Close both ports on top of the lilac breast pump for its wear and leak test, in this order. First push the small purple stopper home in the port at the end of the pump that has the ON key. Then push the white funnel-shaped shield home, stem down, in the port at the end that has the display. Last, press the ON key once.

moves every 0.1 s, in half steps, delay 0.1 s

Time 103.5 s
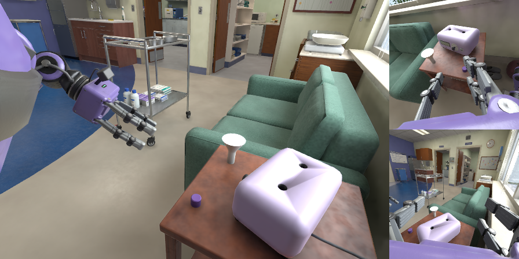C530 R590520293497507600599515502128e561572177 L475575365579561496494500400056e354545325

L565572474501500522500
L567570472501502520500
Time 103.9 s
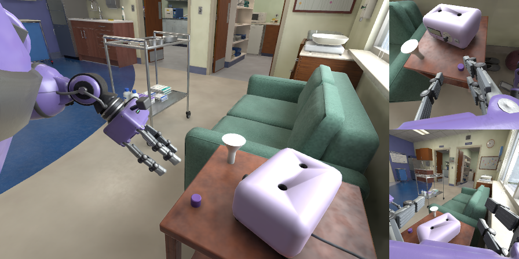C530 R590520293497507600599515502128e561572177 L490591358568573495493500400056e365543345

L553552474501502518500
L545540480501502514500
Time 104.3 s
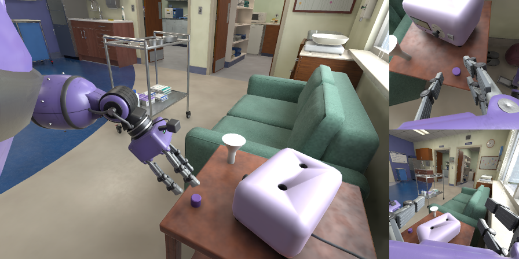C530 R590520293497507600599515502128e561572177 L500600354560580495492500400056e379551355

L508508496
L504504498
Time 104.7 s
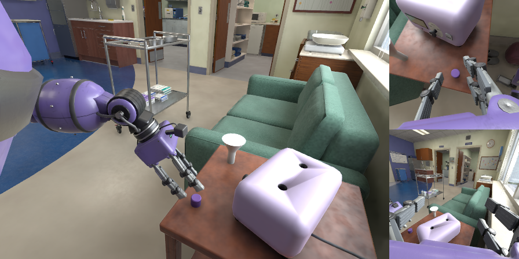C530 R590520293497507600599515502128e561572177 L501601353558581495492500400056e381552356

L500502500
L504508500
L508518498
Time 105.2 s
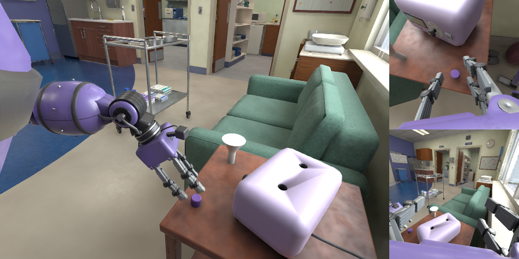C530 R590520293497507600599515502128e561572177 L502604353558581495492500400056e383556355

L520546499
L518540499502500500460
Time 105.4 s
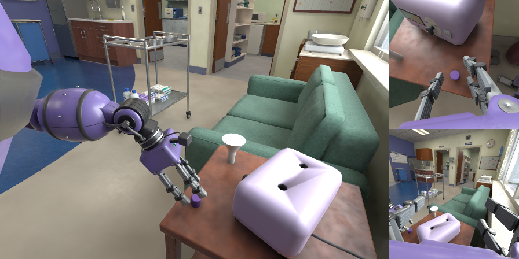C530 R590520293497507600599515502128e561572177 L505609353558581495492499400056e385560354

L512526500502500500460
L506516500500500500460
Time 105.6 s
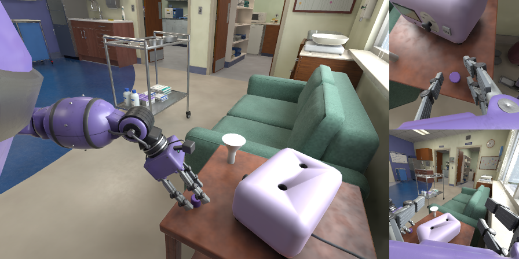C530 R590520293497507600599515502128e561572177 L506613353558581495492500400056e386563353

hold
L500502500500500500460
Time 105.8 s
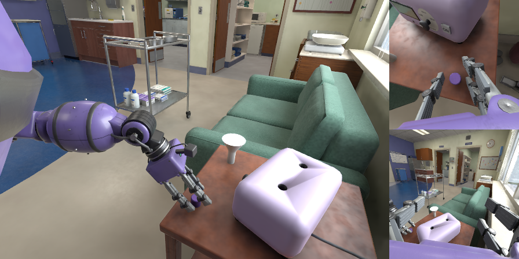C530 R590520293497507600599515502128e561572177 L507615353558581495492500400036e387563353

L500500500500500500471
hold
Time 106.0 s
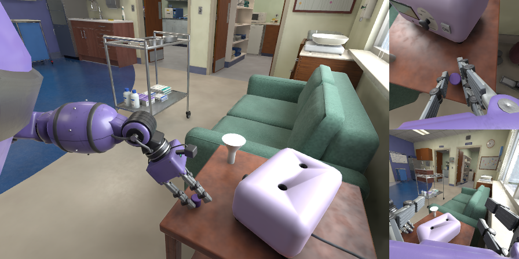C530 R590520293497507600599515502128e561572177 L507615353558581495492500400028e387563353

hold
hold
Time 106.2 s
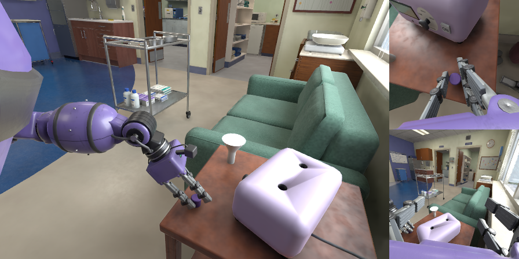C530 R590520293497507600599515502128e561572177 L507615353558581495492500400027e387563353

hold
L500488500
L502474500
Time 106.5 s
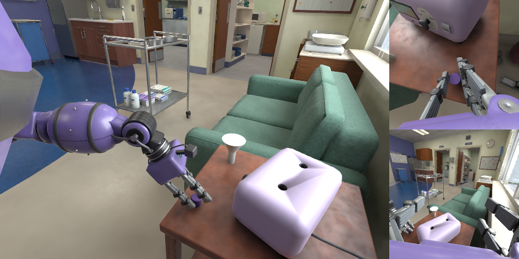C530 R590520293497507600599515502128e561572177 L507615353558581495492500400027e387563354

L508452500
L516432501
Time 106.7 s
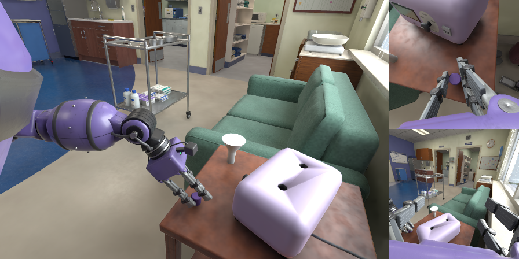C530 R590520293497507600599515502128e561572177 L507611353558581495492500400027e387561355

L532416501500498500500
L546408502
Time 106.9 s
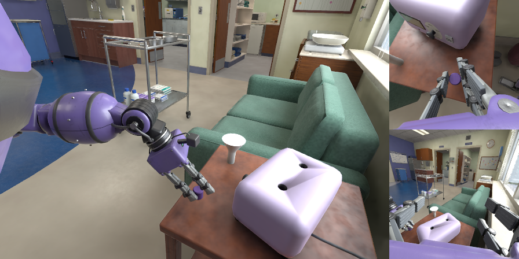C530 R590519293497507600599515502128e561572177 L509602353558581496492500400027e391560359

L554410494
L561416486500498500500
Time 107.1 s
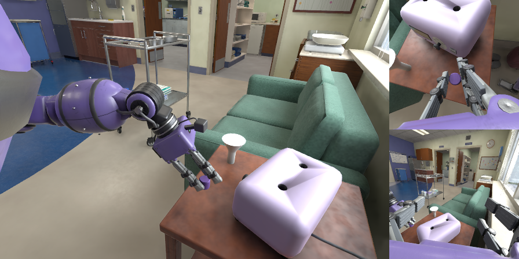C530 R590520293497507600599515502128e561572177 L515592353558581496493500400027e399558364

L571430473
L579444461498498500500
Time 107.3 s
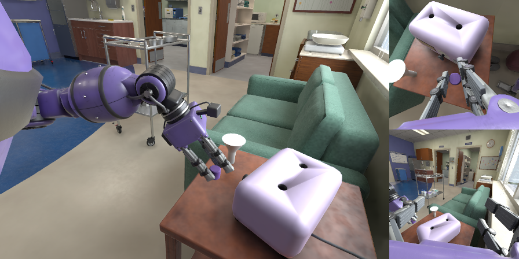C530 R590520293497507600599515502128e561572177 L522583351558581497494501400027e411559369

L582462451
L576478447500498498500
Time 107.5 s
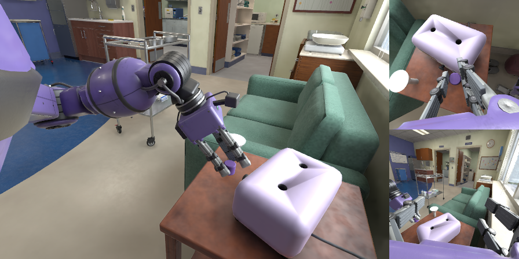C530 R590520293497507600599515502128e561572177 L531578346558581497495500400027e425561371

L564486452
L549490462
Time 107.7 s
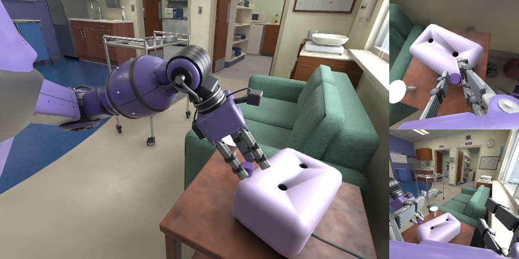C530 R590520293497507600599515502128e561572177 L539576340558581497495500400027e435563371

L531494475
L516498487
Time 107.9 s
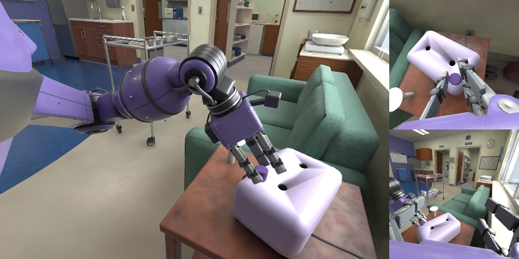C530 R590520293497507600599515502128e561572177 L544575337558581497495500400027e441564370

L508498494
hold
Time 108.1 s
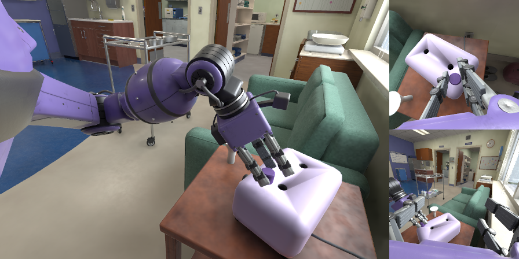C530 R590520293497507600599515502128e561572177 L546575336558581497495500400027e443564370

hold
L500500500
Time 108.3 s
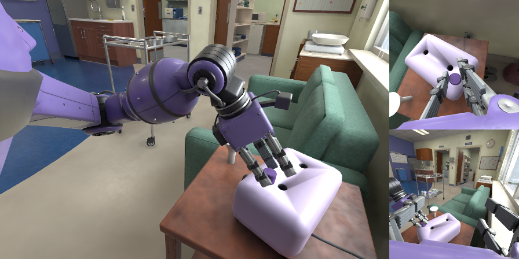C530 R590520293497507600599515502128e561572177 L546575336559581497495500400027e443564370

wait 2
L510502502
L520504505
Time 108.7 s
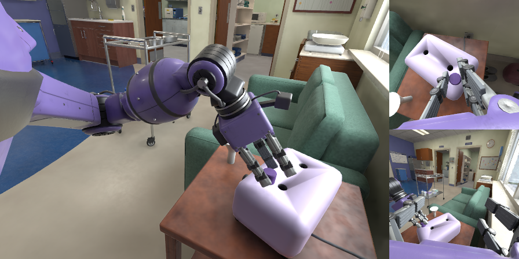C530 R590519293497507600599515502128e561572177 L547575336559581497495500400027e443564370

L536506509
L546510514500498500500
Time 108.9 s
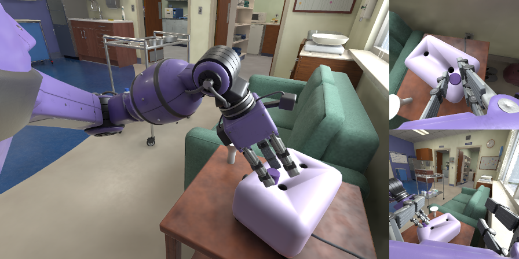C530 R590520293497507600599515502128e561572177 L550576337559581497495500400027e446564370

L542514511
L532514507
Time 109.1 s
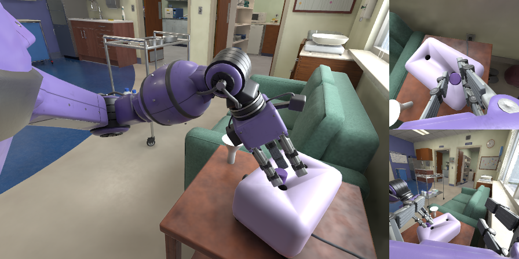C530 R590520293497507600599515502128e561572177 L555577338558581497496500400027e449565369

L516518505
L506522502
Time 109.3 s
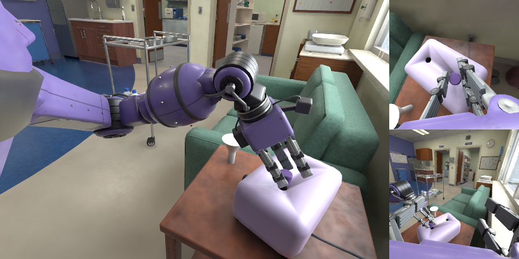C530 R590520293497507600599515502128e561572177 L557579339558581498496500400027e450565368

L500528500
L500528500
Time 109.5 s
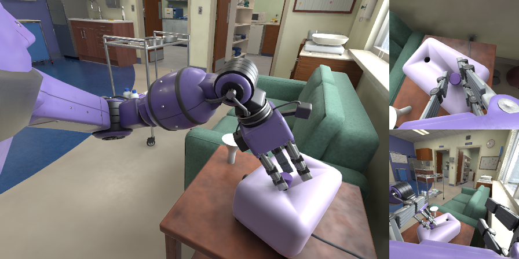C530 R590520293497507600599515502128e561572177 L557582339559581498496500400027e449567368

L500528500
L500534500500500502500
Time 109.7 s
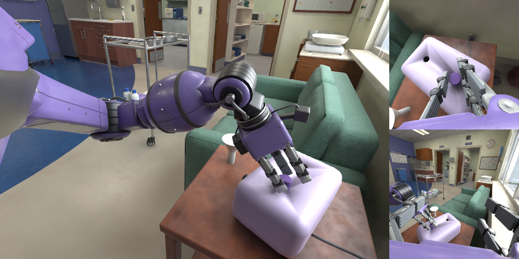C530 R589519293497507600599515502128e561572177 L557582339559580498496500400027e449567367

L500536500
hold
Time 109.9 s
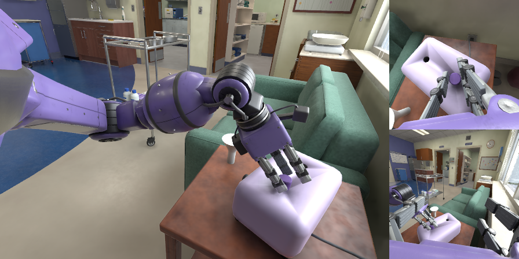C530 R589519293497507600599515502128e561572177 L557582339560580497496500400027e448567367

hold
L500524500
L500512500
L500502500
